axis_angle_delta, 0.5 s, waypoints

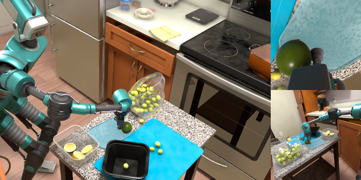R 568 -156 773, 0 0 -100, -98 -20 0, 40. Camera 697 -1186 1817, -6 79 -61, 99 13 8

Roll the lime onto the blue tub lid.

position: -0.1 -2.1 -0.7; rotation: -0.51 0.68 0.53 0.1; gripper: 0.0
